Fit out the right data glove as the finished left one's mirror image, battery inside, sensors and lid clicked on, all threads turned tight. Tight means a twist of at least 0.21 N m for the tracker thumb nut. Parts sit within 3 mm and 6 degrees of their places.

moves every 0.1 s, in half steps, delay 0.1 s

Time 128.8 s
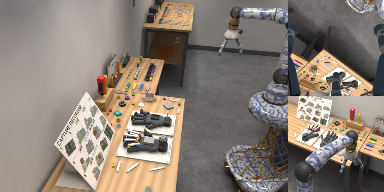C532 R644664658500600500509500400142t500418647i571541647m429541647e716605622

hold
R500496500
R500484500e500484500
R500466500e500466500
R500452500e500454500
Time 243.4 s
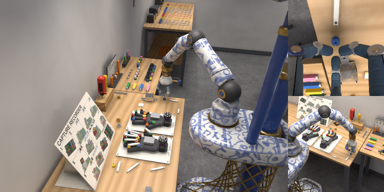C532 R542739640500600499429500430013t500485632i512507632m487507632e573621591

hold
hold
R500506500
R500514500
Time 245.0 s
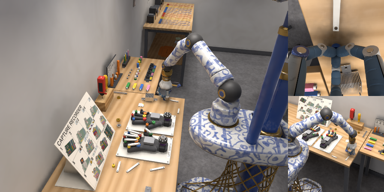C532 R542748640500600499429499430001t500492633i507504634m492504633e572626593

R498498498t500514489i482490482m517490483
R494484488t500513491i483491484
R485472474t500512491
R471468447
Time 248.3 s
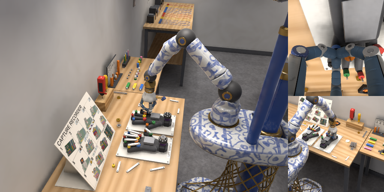C532 R513738584500600500426500433000t500493630i506504631m493505631e554609560

R500500500t500500501i499500500m501500500
R500496500t500499500i501500500m499500500
R500494500t500498500i501501500m499501500
R500492500t500498500i502501500m498501500
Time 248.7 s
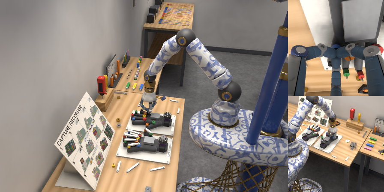C532 R513737584500600500426500433001t500492631i507505632m492505631e554609560

R500486500t500497499m498501499
R496468492i503502500m498501500
R489456476t500497501i504502500m498501501
R476464445500496500500t500497502m498501502
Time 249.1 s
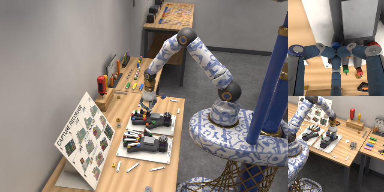C532 R512734584500600500426500433006t500489630i509506632m490506631e555607558

R466486417500494500500t500497502i503501501m498501501
R457498399500492500500m498501501
R453500395500494500500
R453500395498494500500
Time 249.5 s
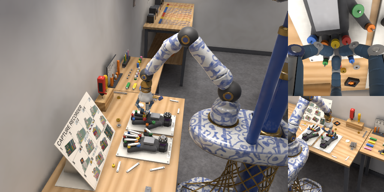C532 R506729569500600500428500430012t500486632i513507632m488507632e554604549

R455500395498494500500
R455500395500494500500e478510439
R455500395500492500500t500499501e478514439
R453500395500492500500
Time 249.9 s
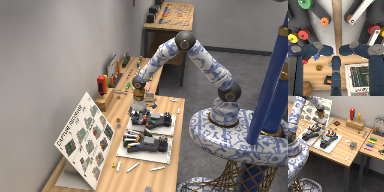C532 R497729547501600500431501427013t500486632i513507632m487507632e550606537

R455502397498494500500
R455504395498494500500
R455506395500492500500
R453510395500492502500
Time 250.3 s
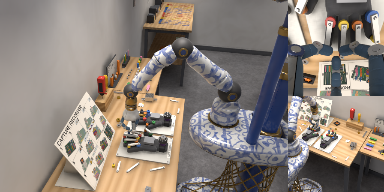C532 R488729525501600500435501424014t500485633i513507632m487508632e545610526

R455516397498494502500
R455522399498494502500
R455524399
R457528403500496502500
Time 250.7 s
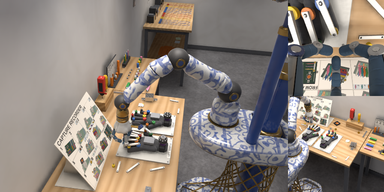C532 R478733503501600500439501421014t500485633i513507632m487508632e540619515

R462530411500494500500
R470524433
R479518453498498502500
R489510476
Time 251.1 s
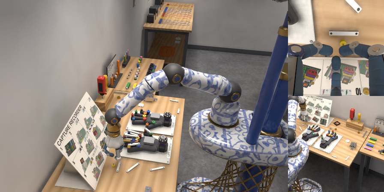C532 R471738485502600501441502419014t500485633i513507632m487508632e535632505

R498504492
hold
hold
R498506502
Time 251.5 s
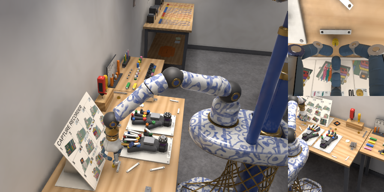C532 R469739482501600500442500419014t500485633i513507632m487508632e535634504

R498514502
R498520502
R500520502
R500524502
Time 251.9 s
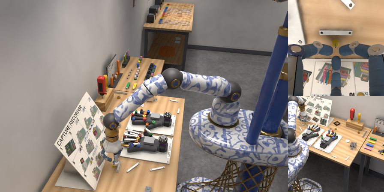C532 R469742482500600500442500419014t500485633i513507632m487508632e534636504

R500528500t500503500i498499500m502499500
R500522500t500505500i496498500m504497500
R500512500t500505500
R500504500t500505500i496497500m504497500
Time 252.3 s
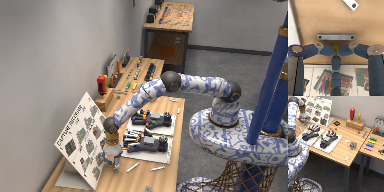C532 R469747482501600500442500419010t500487633i511507633m489507633e533639504

Rt500505500i496497500m504498500
Rt500505500i496497500m504498500
Rt500501499i499500499m501500499
Rt500505495i492496493m508496493
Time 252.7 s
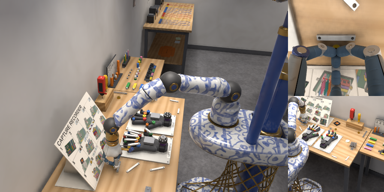C532 R469748482500600500442500419001t500493634i508504633m492504633e533640504

Rt500510490i486492486m514492486
R500498502500498500500t500513489i482490483m518489483
R504484510i483491485m517490484
R509466524500498500500
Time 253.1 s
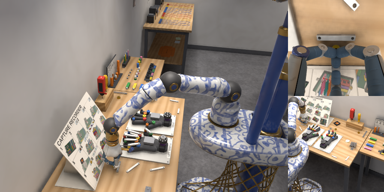C532 R469748482500600500442500419000t500494632i507504631m493504632e533640504

R515454550500494500500
R522450575500490500500
R528448589500490500500
R531446593502490498500e525434547
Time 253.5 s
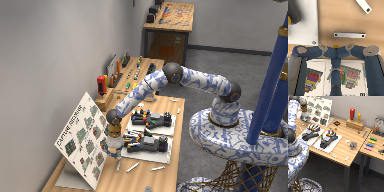C532 R472740492500600500445500416000t500494632i507504631m493504632e535629510

R531448593502490498500e527440545
R529448595500490498500
R531452597500488498500
R531458599500488498500
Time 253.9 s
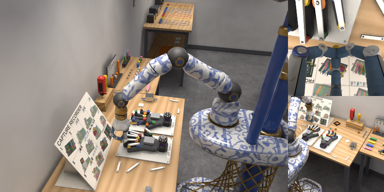C532 R478729511500600500452500412000t500494632i507504631m493504632e541616521

R533466599502488500500
R533472601502488500500
R533482605500488498500
R533490605500488498500
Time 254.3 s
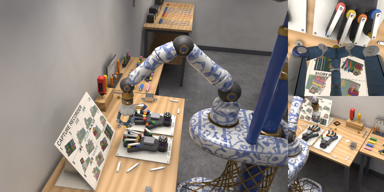C532 R484721532499600500460500409000t500494632i507504631m493504632e547607532

R533500605500488498500
R533506605502488500500
R533516605502488500500
R531522603502488500500
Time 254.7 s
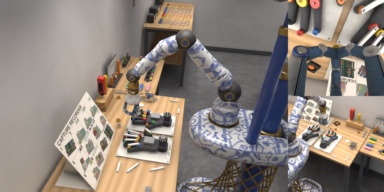C532 R491721554500600500468500405000t500494632i507504631m493504632e551605544

R531528603500488500500
R533530601500490500500e503520552
R531530597500490500500
R528528589502490500500
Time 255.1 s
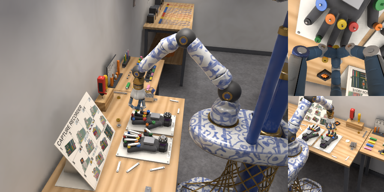C532 R497726576500600499476499403000t500494632i507504631m493504632e553608556

R522522571502492500500
R515514548500494500500
R507506524
hold
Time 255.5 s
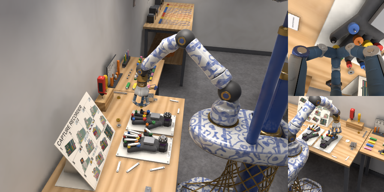C532 R502731591500600499482499402000t500494632i507504631m493504632e554612565

hold
hold
R500510500
R500518502502500500500
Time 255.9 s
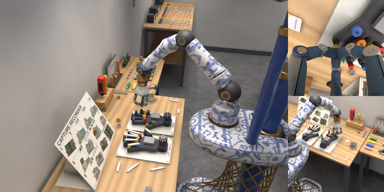C532 R502731592500600499482500402000t500494632i507504631m493504632e554612566

R500520502
R500516500
R500516500
R500518500
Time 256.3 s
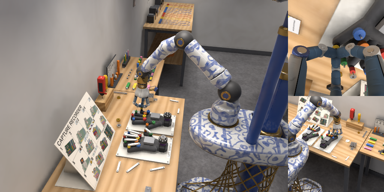C532 R502735592500600500482500402000t500494632i507504631m493504632e553614566

R500524498
R500532498
R500530498
hold
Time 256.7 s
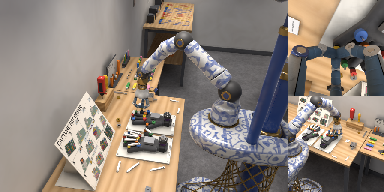C532 R502736592500600501482501402000t500493631i507504630m493504630e552616567

hold
R502516498
R502506498
R500496498
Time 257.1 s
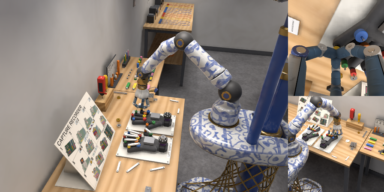C532 R502736592500600500482500402000t500493630i507504630m493504630e552616567

R500486498
R500478500
R500476500
R500486500
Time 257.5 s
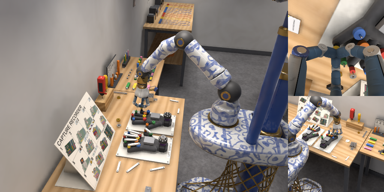C532 R502734592500600500482500402000t500493631i507504631m493504631e553614566

hold
hold
R500508500
R500516498
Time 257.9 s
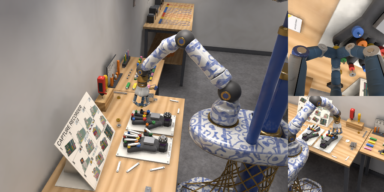C532 R502732592500600500482500402000t500493631i507504631m493504631e554613566

R500520498
R500518500
R502516500
R500516500
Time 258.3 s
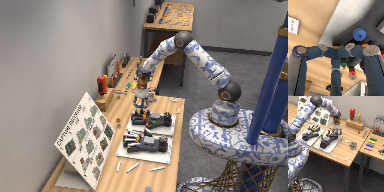C532 R502736592500600500482500402000t500493631i507504631m493504631e553615566

R500520500
R500522500
R500524500
hold
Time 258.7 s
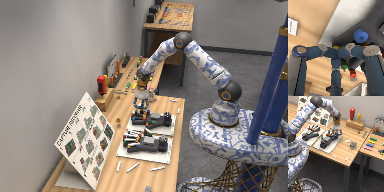C532 R502738592500600501482501402000t500494631i507504630m493504631e552616567

hold
R500512500t500506496i491495494m510494494
R500502500t500500501i499500500m501500500
R500498500t500499500i501500500m499500500
R500496500t500498500i501501500m498501500
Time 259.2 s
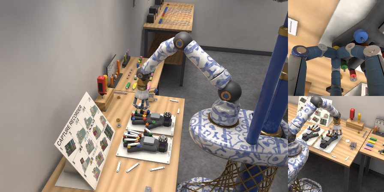C532 R502737592500600500482500402000t500493631i507504631m493504631e552616567

R500492500t500498500i502501500m498501500
R502486500t500497500i502501500m498501500
R508470502t500496500i503502500m497502500
R516458504500502500500m498501500
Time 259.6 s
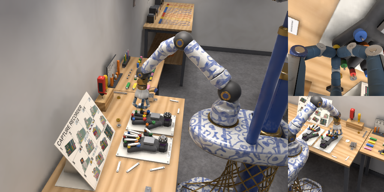C532 R502736592500600500482500402004t500491631i509505631m491505631e553615566

R522468503498514500500t500492501i507504501m494504501
R526488505498528500500t500493501m494504501
R536504509500536500500t500494501i505503501m495503501
R546510509500538500500
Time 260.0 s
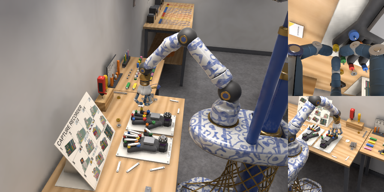C532 R506730593500600500473500404018t500483632i515509632m486508632e557610565

R550510509500538500500
R550512511500538498500
R550512511500538498500
R550512511500538500500
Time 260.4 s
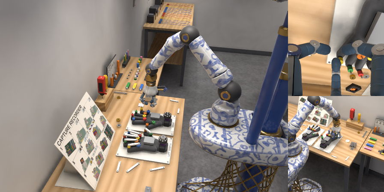C532 R516732595500600500448500415023t500480633i517510632m483510632e559607565

R550510511500538500500
R550510511500538500500
R548512511500538500500
R550512511500538498500
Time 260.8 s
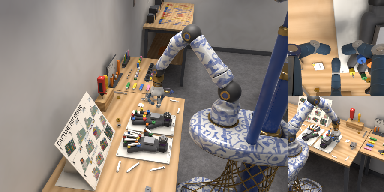C532 R526735597500600500426500432023t500480633i517510632m483510632e562606566

R550510511500538498500
R550510511500538500500
R550512511500538500500
R550512511500538500500
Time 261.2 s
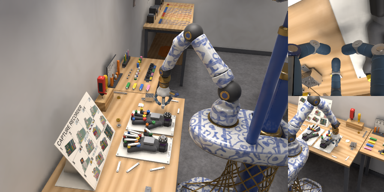C532 R536737599500600500411500455023t500480633i517510632m483510632e564605568

R550512511500538500500
R548510511500538500500
R548510511500538500500
R550512511500538500500e508502512
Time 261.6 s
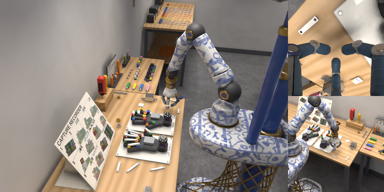C532 R547740601500600500402500481023t500480633i517510632m483510632e567605570

R550512511500536500500
R548510511500536498500
R542508511500532498500
R534508507500526500500
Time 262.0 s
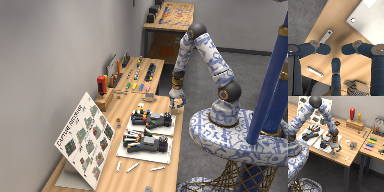C532 R557742604500600500400500508023t500480633i517510632m483510632e569605573

R520506503500516500500
hold
hold
hold
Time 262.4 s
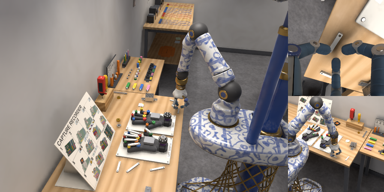C532 R562743605500600500402500521023t500480633i517510632m483510632e571606575

R500508500
R498516500
R498520500
R498520500
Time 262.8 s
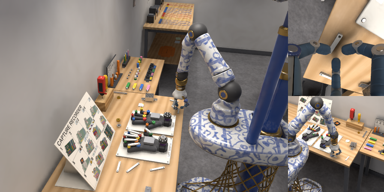C532 R561745605500600500402500521023t500480633i517510632m483510632e571607576

R500524500
R500526498t500504500i498499500m502499500
R500520498t500506500i496498500m504498500
R500512500
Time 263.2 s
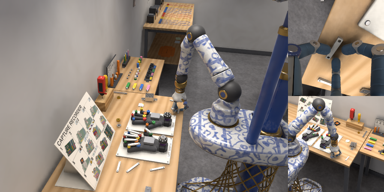C532 R561750605500600500402500521022t500481633i517510632m484510632e570610580

Rt500504500i496498500m504498500
R500502500t500499500i496497500m504497500
Rm504497500
Ri496497500m499499500
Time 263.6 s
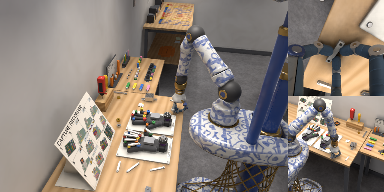C532 R561751605500600500402500521014t500486633i513508633m488508633e569612581

Ri496497500
Ri496497500
Ri496496500
Rt500504498i496496496m506497497
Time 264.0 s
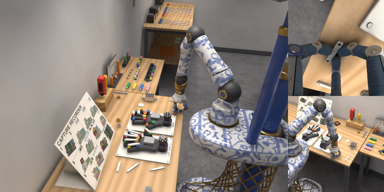C532 R561751605500600500402500521012t500484633i509506633m487507633e569612581

Rt500509495i491493491m512493492
Rt500513491i486490485m516491487
Rt500512492i488490488m511492491
Rt500513492m511491491
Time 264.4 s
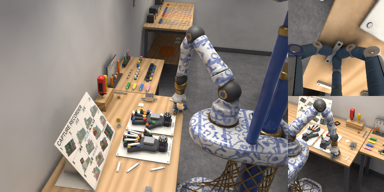C532 R561752605500600500402500521006t500484632i505506631m493506630e569612581

R494486496500502500500i490489491
R486472492500504500500
R465464479500514500500
R445462466500524500500
